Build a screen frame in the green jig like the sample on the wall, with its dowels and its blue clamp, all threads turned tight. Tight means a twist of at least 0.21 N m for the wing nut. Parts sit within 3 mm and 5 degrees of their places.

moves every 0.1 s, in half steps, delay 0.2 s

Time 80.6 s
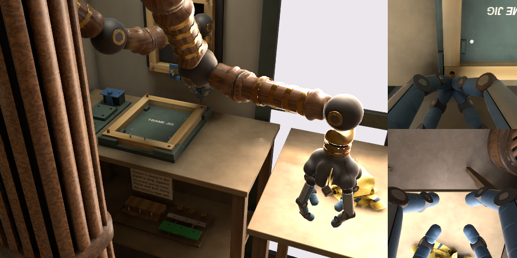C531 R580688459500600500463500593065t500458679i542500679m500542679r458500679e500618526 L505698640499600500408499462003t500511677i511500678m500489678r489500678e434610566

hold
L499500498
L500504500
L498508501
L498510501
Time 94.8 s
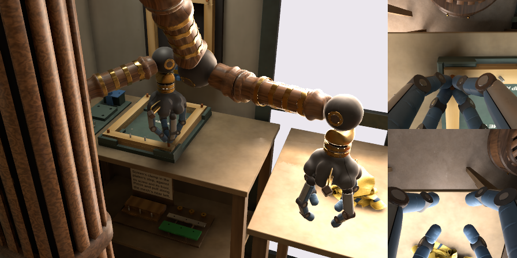C531 R580688459500600500463500593065t500458679i542500679m500542679r458500679e500618526 L476702570500600500407500463007t500513679i513500680m500487679r487500679e382641525

L497486499t500505500i506500500m500494500r495500500
hold
Lt500503501m500496501
L497500499t500498501i497500500m500502501r502500501
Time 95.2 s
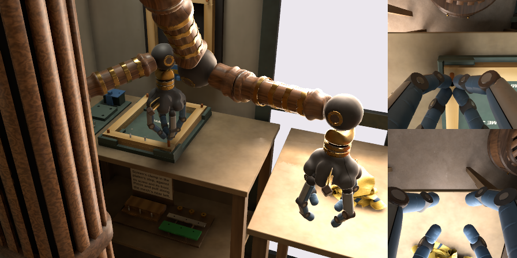C531 R580688459500600500463500593065t500458679i542500679m500542679r458500679e500618526 L476699570500600500407500463012t500516678i515500678m500485678r484500678e382640525

Lt500496500i495500500m500504500r504500500
Lt500495500m500506500r505500500
Lt500495500i495500500m500506500r505500500
Lt500496500i495500500m500505500r505500500
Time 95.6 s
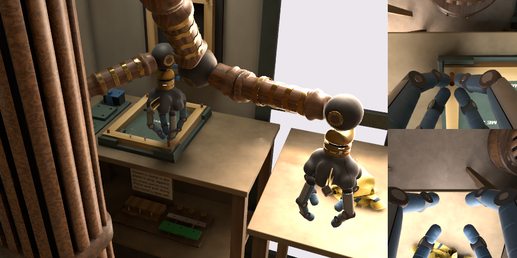C531 R580688459500600500463500593065t500458679i542500679m500542679r458500679e500618526 L476699570500600500407500463013t500516679i516500679m500484679r484500679e382640525

Lt500495500i495500500m500506499r505500500
Lt500495500i494500499m500507499r506500499
Lt500494500i493500499r507500499
Lt500497498i494500497m500506497r505500497
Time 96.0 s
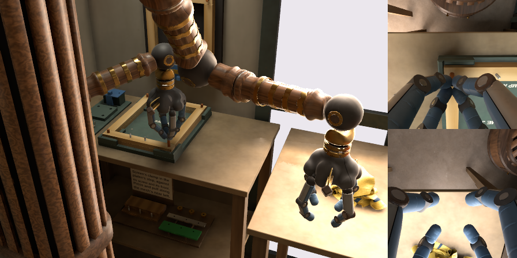C531 R580688459500600500463500593065t500458679i542500679m500542679r458500679e500618526 L476699570500600500407500463005t500512679i513500680m500487680r487500680e382640525

Lt500494496i490500495m500510495r509500495
Lt500493496r510500495
L497504499
L497508499
